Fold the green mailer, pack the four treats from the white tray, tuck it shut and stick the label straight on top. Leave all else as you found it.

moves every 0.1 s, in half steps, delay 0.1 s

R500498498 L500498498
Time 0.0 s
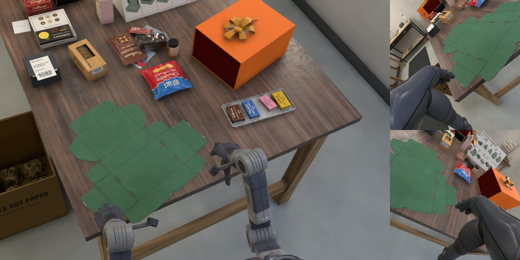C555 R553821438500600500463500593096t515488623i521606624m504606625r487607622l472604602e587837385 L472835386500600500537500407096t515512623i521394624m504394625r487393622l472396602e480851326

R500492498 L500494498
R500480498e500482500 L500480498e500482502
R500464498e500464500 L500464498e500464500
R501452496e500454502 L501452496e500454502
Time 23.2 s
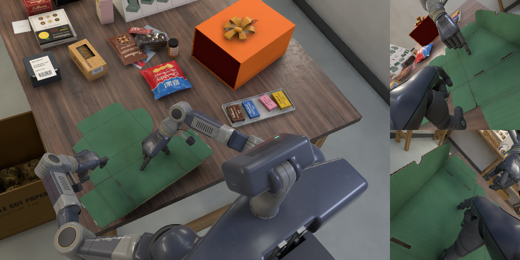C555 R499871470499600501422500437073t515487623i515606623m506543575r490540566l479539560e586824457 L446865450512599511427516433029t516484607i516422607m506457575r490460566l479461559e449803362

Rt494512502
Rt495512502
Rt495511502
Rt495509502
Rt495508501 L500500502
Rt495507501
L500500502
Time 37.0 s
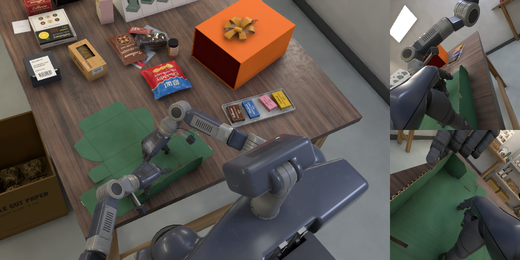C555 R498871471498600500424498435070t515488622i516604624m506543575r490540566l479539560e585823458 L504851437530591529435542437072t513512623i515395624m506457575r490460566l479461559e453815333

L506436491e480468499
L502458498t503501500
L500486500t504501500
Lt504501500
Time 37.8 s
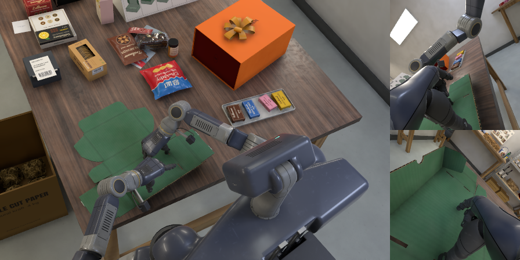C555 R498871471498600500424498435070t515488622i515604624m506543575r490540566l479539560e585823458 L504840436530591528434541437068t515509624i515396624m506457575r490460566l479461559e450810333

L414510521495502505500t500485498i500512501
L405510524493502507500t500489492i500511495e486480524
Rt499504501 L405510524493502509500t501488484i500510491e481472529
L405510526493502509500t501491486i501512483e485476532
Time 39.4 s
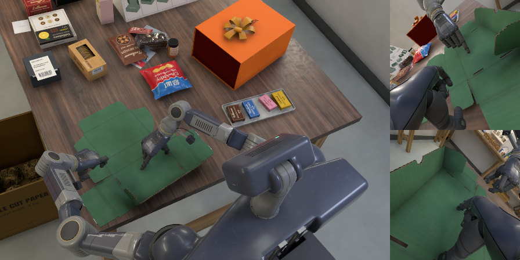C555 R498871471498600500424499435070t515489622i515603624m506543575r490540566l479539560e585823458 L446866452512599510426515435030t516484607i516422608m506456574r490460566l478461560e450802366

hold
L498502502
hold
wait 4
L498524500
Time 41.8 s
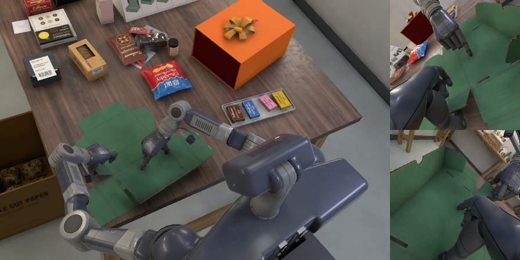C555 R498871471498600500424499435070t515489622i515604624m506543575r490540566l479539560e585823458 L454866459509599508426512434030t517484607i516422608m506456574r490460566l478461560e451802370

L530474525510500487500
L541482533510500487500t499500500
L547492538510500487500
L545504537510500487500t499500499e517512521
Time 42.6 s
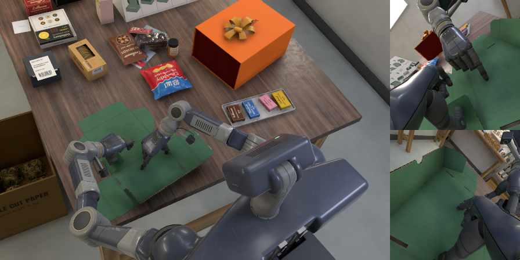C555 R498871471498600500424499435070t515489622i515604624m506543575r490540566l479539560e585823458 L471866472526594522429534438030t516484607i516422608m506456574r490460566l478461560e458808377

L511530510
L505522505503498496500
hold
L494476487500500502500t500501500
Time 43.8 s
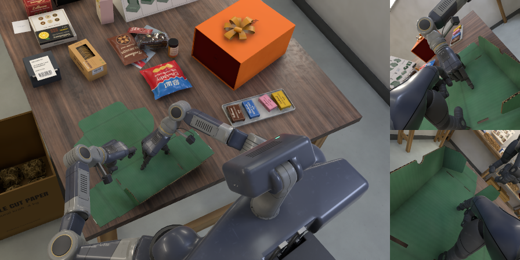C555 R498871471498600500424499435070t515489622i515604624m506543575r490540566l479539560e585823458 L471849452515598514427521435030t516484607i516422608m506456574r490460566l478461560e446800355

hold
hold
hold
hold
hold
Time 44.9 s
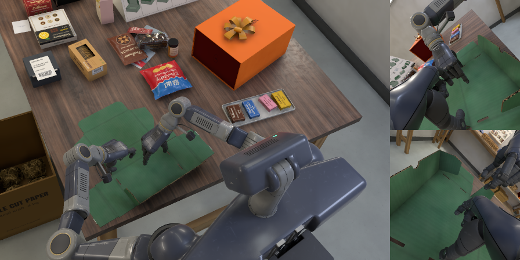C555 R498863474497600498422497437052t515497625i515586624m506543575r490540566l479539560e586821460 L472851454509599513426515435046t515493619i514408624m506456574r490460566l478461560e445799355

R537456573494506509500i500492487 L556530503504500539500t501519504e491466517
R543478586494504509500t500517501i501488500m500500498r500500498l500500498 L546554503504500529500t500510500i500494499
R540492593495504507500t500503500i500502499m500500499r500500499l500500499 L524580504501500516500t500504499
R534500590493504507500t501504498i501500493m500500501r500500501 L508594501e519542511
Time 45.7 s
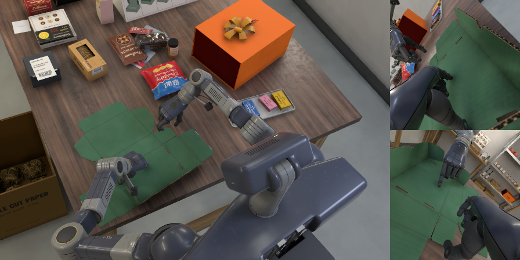C555 R511863503487599490420484442028t516517612i516577609m506544574r490540566l479539559e583810468 L481871455486598517424501435074t512515622i512394623m506456574r490460566l478461560e448802360

Rt499496500i500501499m500500501r500500501l500500501 Li504500500
Rt499492496m500500501r500500501l500500501 L494534497t504496502i505500501
R497502504 Lt505495502
Rt500497495 Li506500501
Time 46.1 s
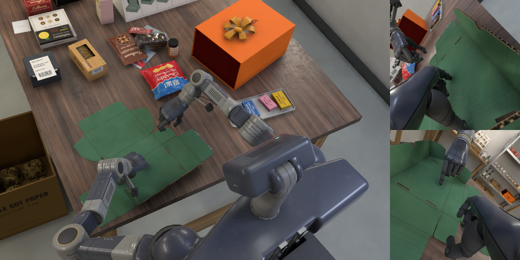C555 R511864503487599491420484442028t516517610i516576607m506543574r490540566l478539560e582810468 L481871455487598517424501435075t513515622i513394623m506456574r490460566l478461560e448802360

Lt505495502
R500504502t500500499 Lt505494502i506501501
R499526504
R497550506 L499532496t505493502
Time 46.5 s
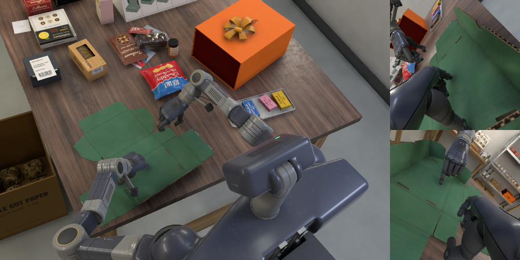C555 R511866503487599491420484442030t516516607i516578607m506543574r490540566l478539560e581810468 L481871455486598517425501434075t514514622i514393623m506456574r490460566l478461560e448802360

R497550506 Lt507493503i506502502
R497538504
R487522492 Lt505492503i505503501
R475508482 Lt505491503
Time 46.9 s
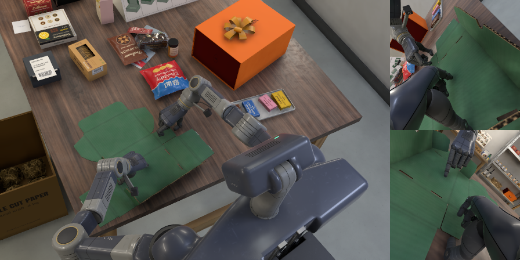C555 R509874504487599491420484442030t516516607i516578607m506543574r490540566l478539560e576808467 L480871455486598517425501434075t515515622i515394623m506456574r490460566l478461560e448802360

R480506485500502500500 L503532494
R488506488t500502499 L503532496t505490503
R490504488 L505532497t505488504
R488500488500498500500t500504499
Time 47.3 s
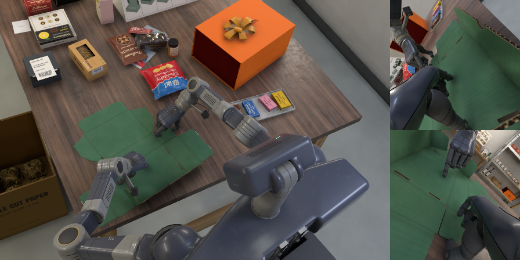C555 R508874503488599492419485443032t515513608i516578607m506543574r490540566l478539560e577810466 L481871456487598517424502434076t515517621i515396624m506456574r490460566l478461560e448803360

R486494488500498498500 Lt504485505
R486490486t501506498
R484488485500500498500 Lt504484505i504499500
R482486485501500496500t501508496e508500501 Lt504483505i504498500
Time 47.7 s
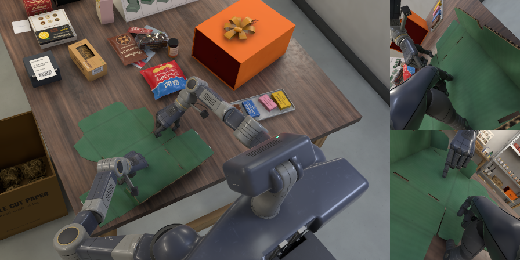C555 R508872503490599494419488443034t516512609i516578607m506543574r490540566l478539560e578811466 L481871456487598517424502434075t515516621i515397624m506456574r490460566l478461560e448803359

R480484483501498496500t500509495
R479482480500498498500 Lt504482505
R475482476503498496500t500510494 Li504499500
R472486473t500510494 Lt504482505
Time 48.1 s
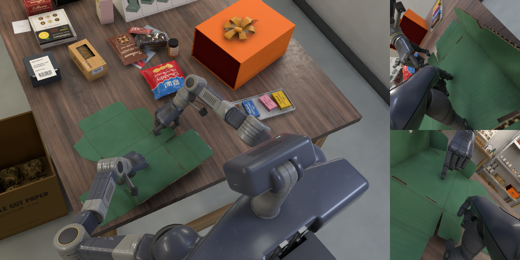C555 R507868502494600497419493442033t516513609i516578607m506543574r490540566l478539560e580810467 L481871456486598517425501434075t515515622i515395624m506456574r490460566l478461560e448802359

R473492476498498498500t500510494 Lt504481505
Rt501509494 Lt504480505
Rt501508495
Lt504479505i505499500
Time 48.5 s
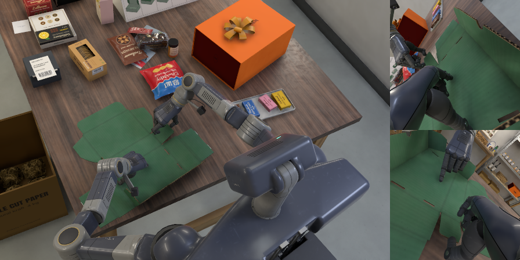C555 R506866502495600498418495442028t516517606i516578607m506543574r490540566l478539560e580810467 L481871455486598517425501434075t516515622i515395624m506456574r490460566l478461560e448802359

Lt504478505
hold
Rt501505497 Lt503477505
R477512476495498503500t501504497 Lt503476505
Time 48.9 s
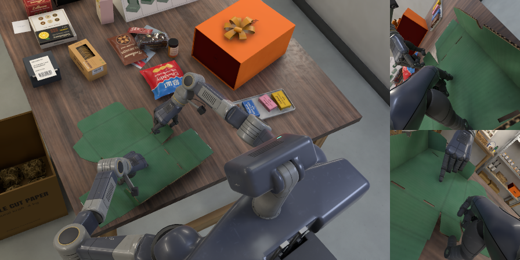C555 R507865502495600498418495442027t516518606i516578607m506543574r490540566l478539560e580810467 L481871455486598517425501434075t516515622i515395624m506456574r490460566l478461560e448802360

R470504475493496507500
R464498472491496509500 Lt503475506
R463500468490496511500t500504497
R465506468490496511500t499503498 Lt503475505
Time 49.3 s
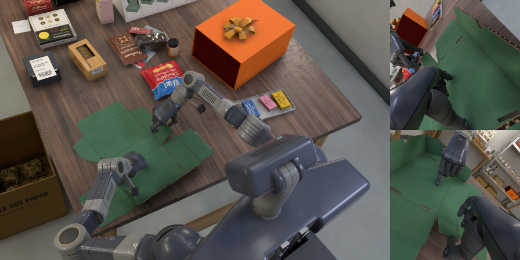C555 R504861500490599495419489442027t518519606i516578607m506543574r490540566l478539560e579809467 L481871455486598517425500434073t515514622i515394624m506456574r490460566l478461560e448802360

R466516468489498506500t498502498
R464524470491498507500t498499500 Lt504476505
R466528472491498507500t498496501 Lt505476505i506500500
R466532472491500507500t498493503
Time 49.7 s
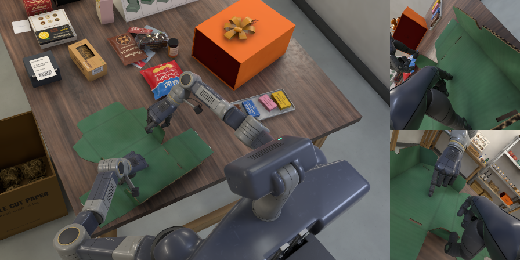C555 R497857494484598491421481441020t517525603i516578607m506543574r490540566l478539560e578810466 L480871455485597516425500433072t514512623i515393623m506456574r490460566l478461560e448802360

R464534472489500508500t498490503 Lt506477505i506501501
R462536472489498508500t498486504
R458514469488500512500t500493501 Li506502501
R464518470490500513500
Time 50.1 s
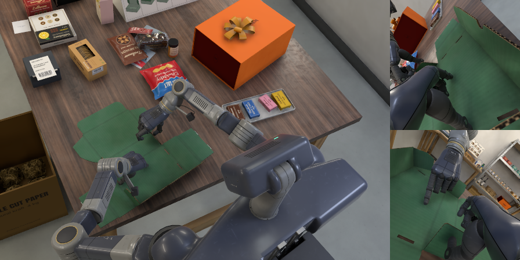C555 R488862488478596484423473443031t515515607i516578607m506543574r490540566l478539560e573813463 L480871455486598516425500434072t516512623i517393623m506456574r490460566l478461560e447801360

R471528475492500513500 Lt504478504i504503501
R478532482494500509500
R486532488495500507500 Lt504478504
R491526494495500505500t501500499 Lt503478504i503501500
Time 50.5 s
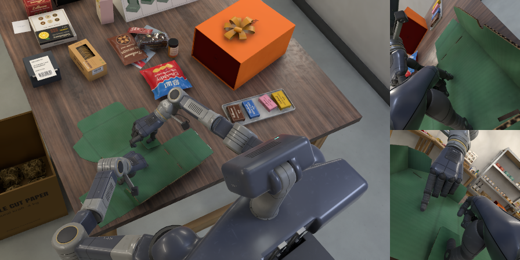C555 R483868483471593479425464445032t515513608i516578607m506543574r490540566l478539560e568813460 L480871455486598516425500434073t516513623i516394624m506456574r490460566l478461560e448801360

R494520497t501501499
R498516500 Li503500500
Rt500501499 Lt503477505
Li504499500
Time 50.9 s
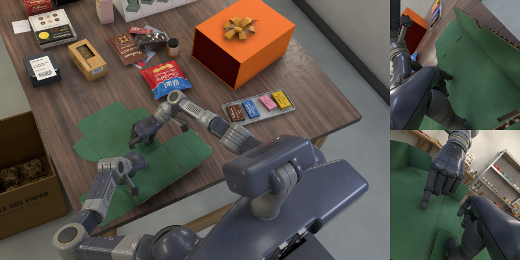C555 R483870483470593479425463445030t516515607i516578607m506543574r490540566l478539560e566812460 L481871455485598516425500434073t515513622i515394624m506456574r490460566l478461560e448802360

Li504498499
hold
R504502501500500500500t500505499i500495500 Lt504478505
R511482506503498496500 Li504497499
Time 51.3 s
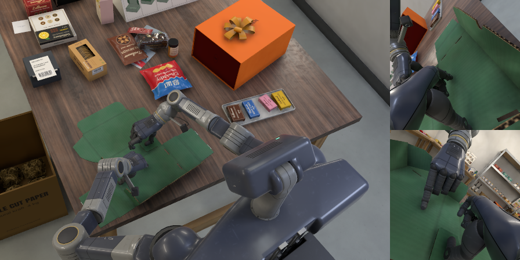C555 R483870483471593479425464445028t516517607i516577607m506543574r490540566l478539560e567813460 L480871455486598516425500434073t515513623i515394623m506456574r490460566l478461560e448802360

R522462518503500492500t501505500i501495500
R532458529506500489500t501503500i501495500e535492520
R539470534508500489500i501495500 Li504497499
R541482535508500489500t500502500i500495500 Lt504480505
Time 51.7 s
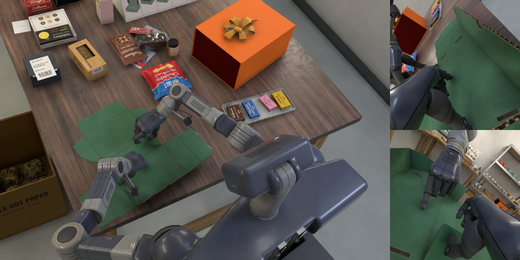C555 R489862488477596484423472443019t517522606i517570607m506543574r490540566l478539560e574813463 L480871455485598516425499434073t515512623i515393623m506456574r490460566l478461560e448801360

R537496536508500487500i500495500
R524506538510498485500t500503500i500495500 Li505497498
R514510539513496484500t501504500i501495500
R510512538513498482500t501504500i501495500 Lt504481504
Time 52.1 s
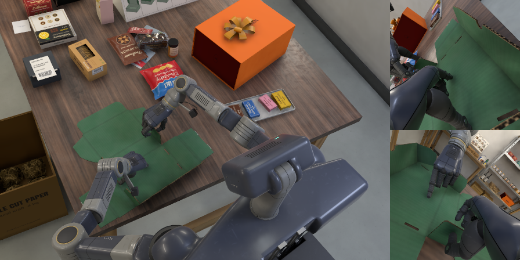C555 R495862496488599491421485440013t517525606i518564608m506543574r490540566l478539560e573808466 L480871455486598516425500434072t515512623i515393623m506456574r490460566l478461560e448802360

R509510532510498485500t501504500i501495500 Lt504482504
R505506517t500504500i500495500 Li504496498
Rt500504500i500495500
Rt500504500i500495500 Li504495498
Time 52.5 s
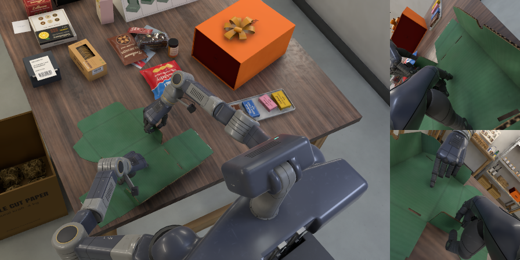C555 R497863500494600496421493439005t518530606i518558608m506543574r490540566l478539560e570804467 L480871455485598516425499434073t515513623i516393623m506456574r490460566l478461560e448801361

Rt500504500i501495500
Rt500504500i501495500
Rt500504500
Rt500504500
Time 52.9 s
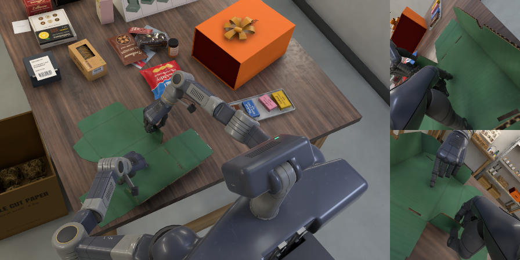C555 R497863500494600496421493439000t518535607i519552608m506543574r490540566l478539560e570804467 L480871455485598516425499434073t515513623i516393623m506456574r490460566l478461560e448801361

Rt500501500 Li504495497
Rt501506496i501492495m500500499r500500499l501500499
Rt502514490i503485489m500500497r500500497l501500497
R501504506t503521485i505480483 Lt503482504
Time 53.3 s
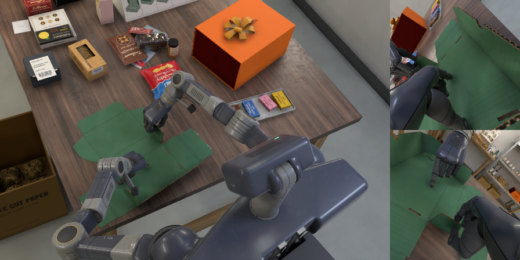C555 R497863500494600496421493439000t518537606i519551608m506543573r490540565l479539559e570804467 L480871455485598516425499434073t515513623i516393623m506456574r490460566l478461560e448801361

R501504508m500500497r500500497l501500497 Li503494497
Rt503522485i505479482m500500497r500500497l501500497
Rm500500497 Li504494497
Rm500500497r500500497l500500498 Lt504483504
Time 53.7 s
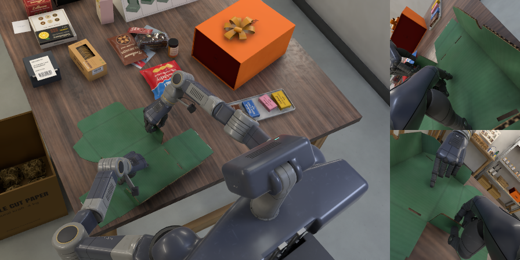C555 R497863500494600496421493439000t518537606i519551608m506544569r490540561l479539555e569803467 L480871455485598516425499434073t514512623i515393623m506456574r490460566l478461560e448801361

Rm500500497r500501497l500500498 Lt504484504
R506500503502502500500 Lt504485503
R513492494506502503500m500500497r500501498l500501498
R523484483507500505500 Lt504486503
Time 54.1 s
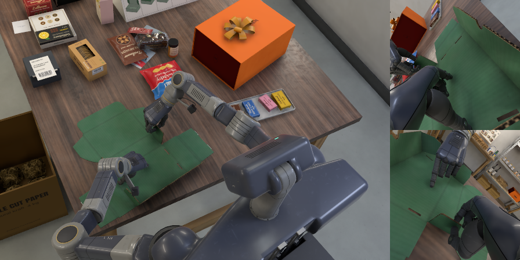C555 R497863499493600497421493440000t518538606i519551608m507544566r490540558l479539553e570804467 L480871455485598516425499434073t515513623i515393623m506456574r490460566l478461560e448801361

R531482470509500506500
R536486463511502508500m500501498r499501499l500501499e581554484 Lt504488503
R539492456511502508500
R540504452509500507500
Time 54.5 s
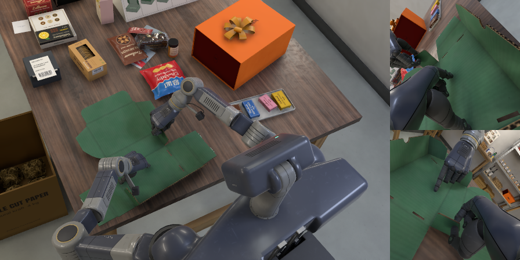C555 R504859493487599507420493440000t517538606i519551608m507545563r490541557l478541551e590818464 L481871455486598516424499435073t513512623i518391623m506456574r490460566l478461560e448801361

R538518449509500507500r500502499l500501500 Lt506489503i500496498
R536532453509500507500
R533542461509500506500 Li499496498
R525548471508498503500 Lt508490503i499497498
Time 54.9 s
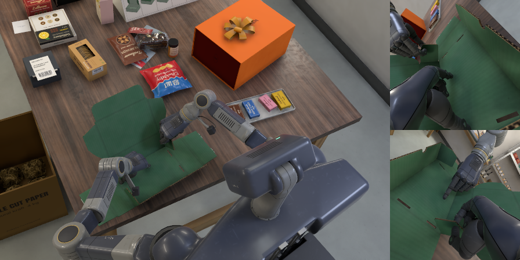C555 R511860484479597515420493440000t516537605i519551608m507545563r490543556l478542551e602829454 L481871455485598516424499435073t512512623i517391623m506456574r490460566l478461560e448801361

R515546482504498501500
R505544493502500500500 Lt510490503i500497498
R498544502 Lt511490503i500497498
R494538509
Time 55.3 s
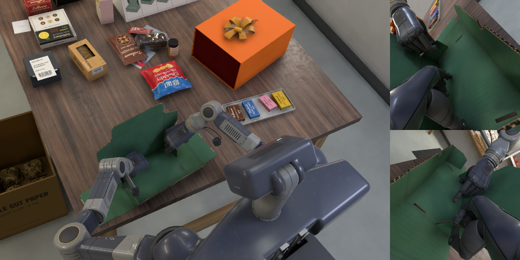C555 R514865480477596518421492439000t517537605i520551606m507545563r490543556l478542551e605833448 L482871455485598516424499435073t512512623i514392622m506456574r490460566l478461560e448802361

R496532510i505480484 Lt512490503i502497499
hold
Lt512491503i502498499
Li502499499
L497508495499500492500t506486502i501510502
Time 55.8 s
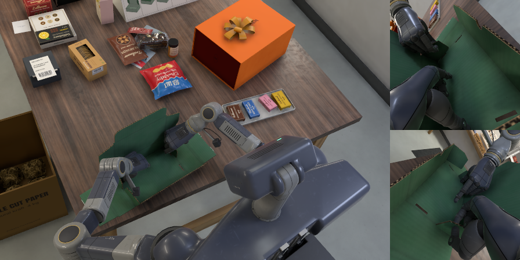C555 R514865480477596518421492439000t517536604i520551606m507545563r490543556l478542551e604833448 L481871455485597516424499435072t512511623i514391622m506456574r490460566l478461560e448801361

L498462490500500486500t504488502i501514503e490494474
L500420488503500480500t502488501e483478465
L498394488503498478500t499493496i500512497e482472463
L486402472503500478500t499492491i500513489e485482451
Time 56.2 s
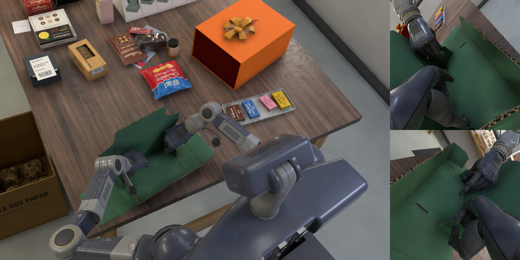C555 R513866481478596518421493439000t516537604i519551606m507545561r490543556l478542551e604833448 L481860453494598517424507435052t516498625i515405625m506456574r490460566l478461560e445798355

L461426451503500480500t500489484i500514483e492500432
L435454435503500480500t501491487i500507490e501512417
L422478427503500480500t500489498i501511497m500500499r500500499l501500499e509522418
L416492426503500482500t500498496i500501497m500500501r500500501l501500500e513522427
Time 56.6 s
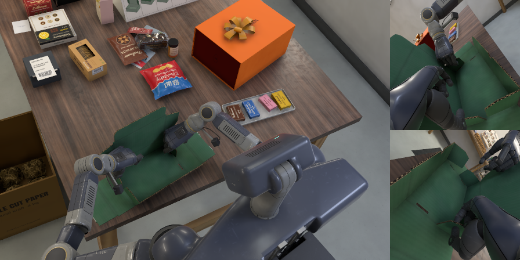C555 R513866481477596518421493439000t516537605i519551606m507545561r490543556l478542551e604833448 L472846442508598520426519435031t516485610i515421610m506456574r490460566l478461560e444799339

L419498424503502482500m500500501r500500501e514518439
L418508426503502482500e514516452
L422522429501500482500e515520466
L434548441502500484500m500500499e517526484
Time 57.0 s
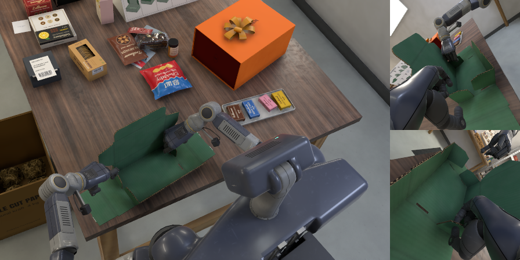C555 R513866481477596518421493439000t516537605i519551606m507545561r490543556l478542551e604833448 L455846425521595523429531436029t516484607i516422607m506456575r490460567l479461560e448804327

L456580461504500490500r500500499e518534501
L477576480503500494500
L493540495
L500510500
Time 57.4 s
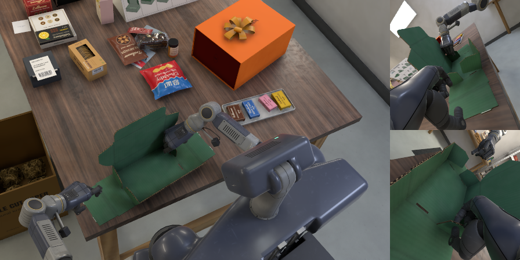C555 R513866481478596518421493439000t516537605i519551606m507545561r490543556l478542551e604833448 L447859418528592526432538437030t516484607i516422607m506456574r490460566l479461560e451810328

hold
hold
hold
hold
L504500503
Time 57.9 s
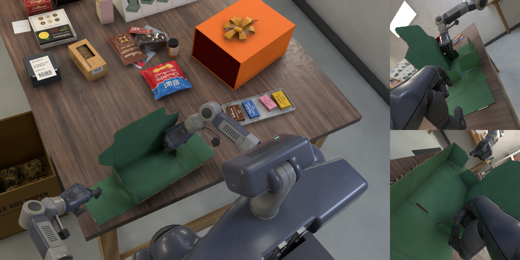C555 R513866481477596518421493439000t516537605i519551606m507545561r490543556l478542551e604833448 L447860418528593525432538437030t516484607i516422607m506456574r490460566l479461560e451810328

hold
L502500502
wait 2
R503522505493500507500 L498524512500504500500
R505522505488500514500 L497550520500508500500
